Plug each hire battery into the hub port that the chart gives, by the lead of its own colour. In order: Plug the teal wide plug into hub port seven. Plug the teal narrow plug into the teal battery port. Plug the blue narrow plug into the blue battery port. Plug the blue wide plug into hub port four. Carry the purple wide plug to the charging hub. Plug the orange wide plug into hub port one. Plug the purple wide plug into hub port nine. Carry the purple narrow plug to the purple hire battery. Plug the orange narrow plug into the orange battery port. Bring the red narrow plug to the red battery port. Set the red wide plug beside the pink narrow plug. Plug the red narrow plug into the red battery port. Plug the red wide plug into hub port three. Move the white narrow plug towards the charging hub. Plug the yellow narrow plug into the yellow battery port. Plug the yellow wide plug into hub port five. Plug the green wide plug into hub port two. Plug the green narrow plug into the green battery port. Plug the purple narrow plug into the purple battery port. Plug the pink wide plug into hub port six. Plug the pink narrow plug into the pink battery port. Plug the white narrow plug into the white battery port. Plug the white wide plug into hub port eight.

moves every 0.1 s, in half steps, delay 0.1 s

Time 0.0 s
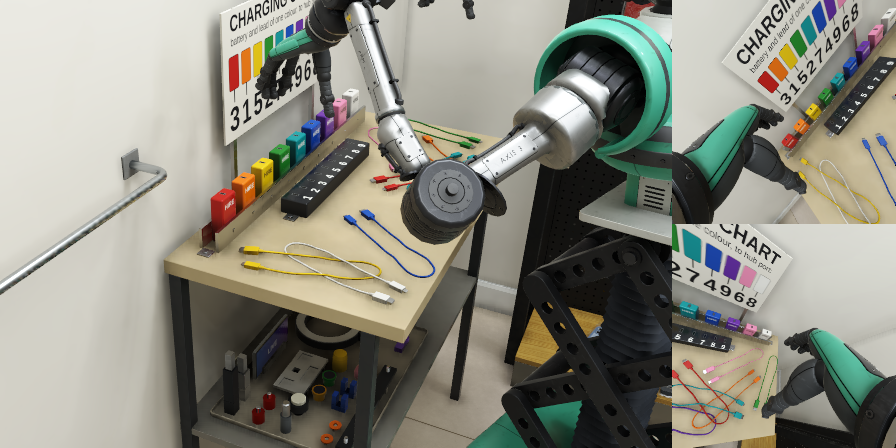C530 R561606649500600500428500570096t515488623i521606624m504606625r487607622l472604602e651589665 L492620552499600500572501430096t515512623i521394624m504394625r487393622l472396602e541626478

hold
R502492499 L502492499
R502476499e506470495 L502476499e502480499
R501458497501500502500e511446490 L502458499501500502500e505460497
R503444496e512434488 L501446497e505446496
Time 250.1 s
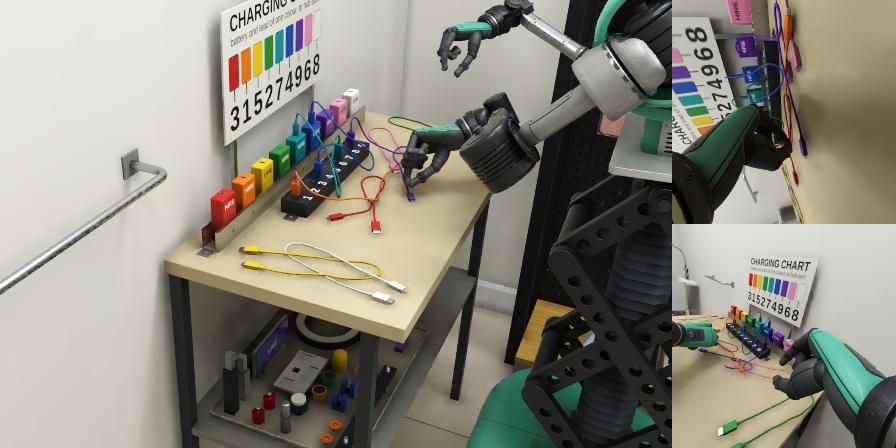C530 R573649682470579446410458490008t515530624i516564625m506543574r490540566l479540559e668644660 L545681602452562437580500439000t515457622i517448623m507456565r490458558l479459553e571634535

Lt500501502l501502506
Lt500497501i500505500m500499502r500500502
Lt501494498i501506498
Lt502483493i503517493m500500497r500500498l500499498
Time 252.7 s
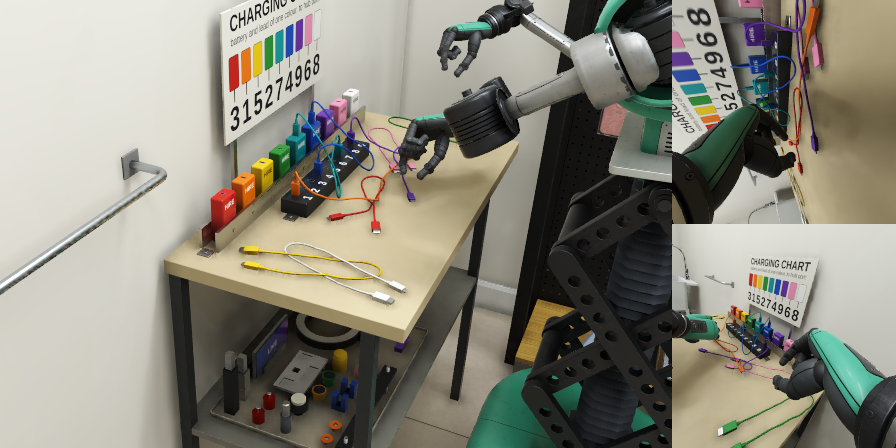C530 R573649682470579446410458490008t515530624i516564625m506543574r490540566l479540559e668644660 L545675602462563432587500451009t515471623i515436625m506456574r490460566l479461559e563623542

L493498499503462501500t500502501i500497501m500500501l500500501e491434559
L496500500504462498500i500498500l501500500e505460546
L497500499504464498500r499500500l500501500e510472537
L497500499504464498500e512478532
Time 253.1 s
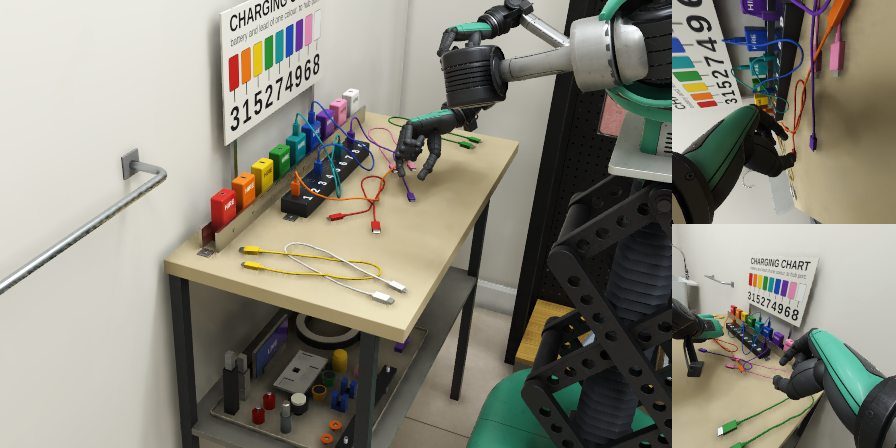C530 R573649682470579446410459490008t515530624i516564625m506543574r490540566l479540559e668644660 L545675601479564426596501474012t515472624i516434626m506457574r491460566l479461560e561610554

L497502499504468498500e512486528
L498500501504474498500
L498500501502484499500e506494513
L499500498500492500500l500499500
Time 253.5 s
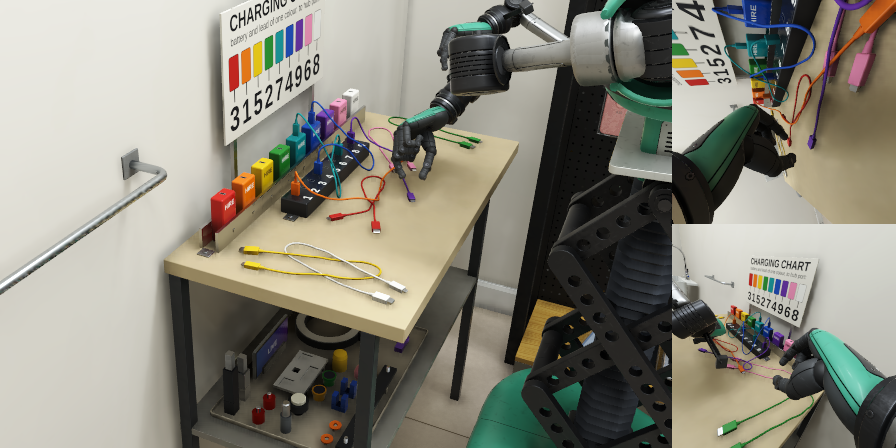C530 R573649682470579446410458490008t515530624i516564625m506543574r490540566l479540559e668644660 L545675601499567425600500498013t515473625i515433625m506456575r490460566l478461560e563606560

L500498500500498500500
hold
hold
hold
L500510500
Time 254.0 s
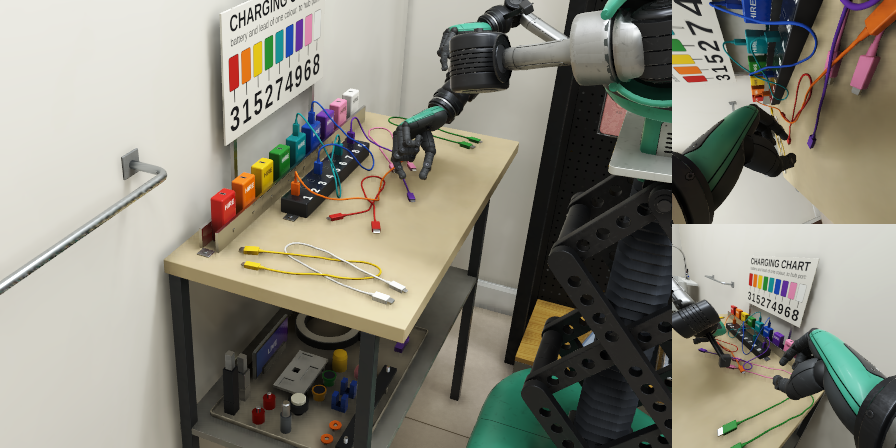C530 R573649682470579446410459490008t515530624i516564625m506543574r490540566l479540559e668644660 L545675601500567425600500500013t515473625i515433625m506456575r490460566l478461560e564606561

L500520500
L500530500500498500500e516532502
L500536500e520540502
L502536499e520536502
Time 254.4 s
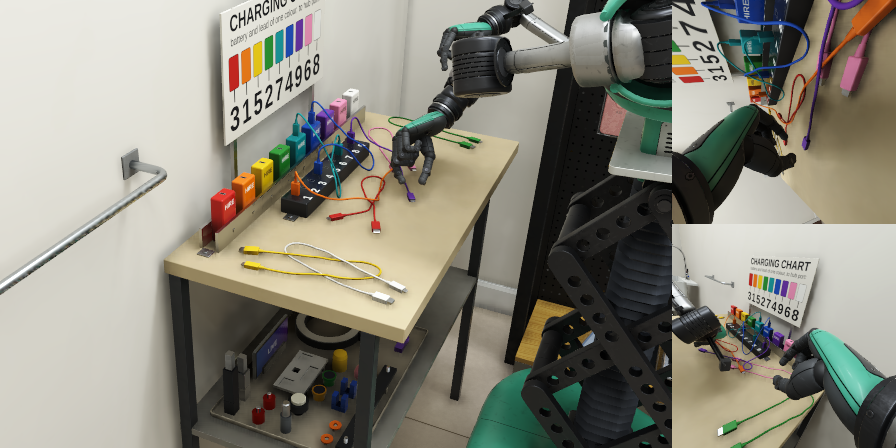C530 R573649682470579446410459490008t515530624i516564625m506543574r490540566l479540559e668644660 L545679602500566425600500501013t515473625i515433625m506456575r490460566l478461560e566609561

L502528499500500500500e517526504
L500520500e514520503
L500516500e512516502
L500512500e508514499
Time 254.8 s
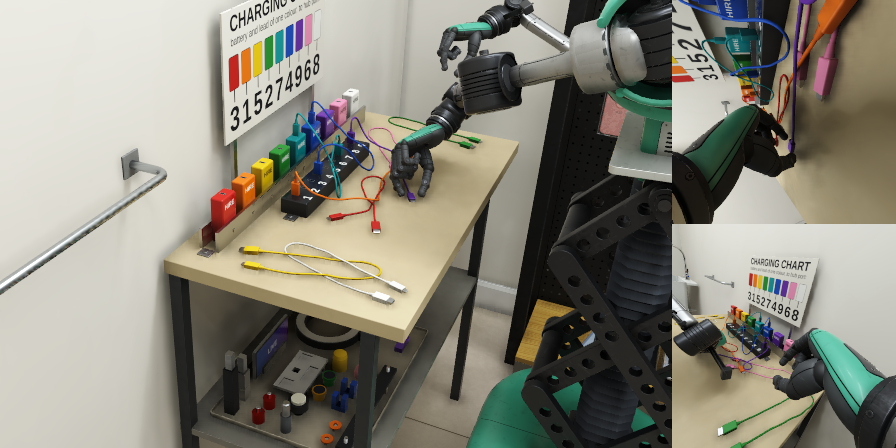C530 R573649682470579446410458490008t515530624i516564625m506543574r490540566l479540559e668644660 L545686601501566425600500501013t515473625i515433625m506456575r490460566l478461560e569615562

L502510499e506512498
Le504510498
Lt502500500
Li500501500
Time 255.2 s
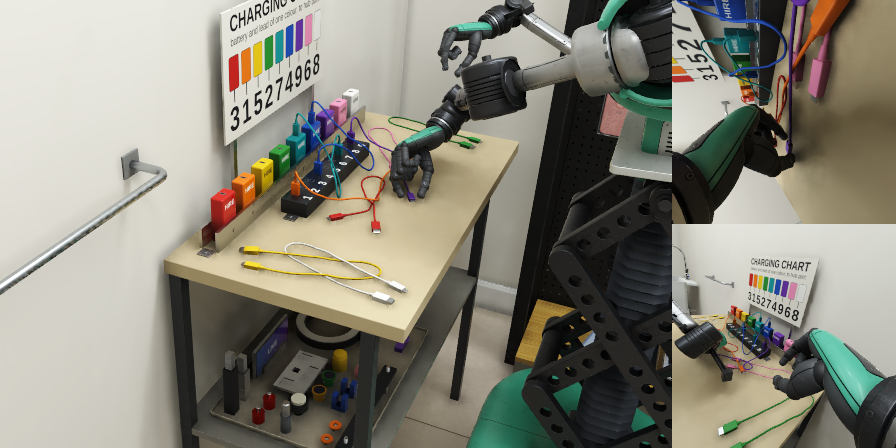C530 R573649682470579446410458490008t515530624i516564625m506543574r490540566l479540559e668644660 L545686602501566425600501501012t513472624i515433625m506456575r490460566l478461560e571617562

Lt503500500
Lt502497500i500503500
Lt502495500i501505500
hold
Lt502495500i501506500
L501510497t501495500i501507500
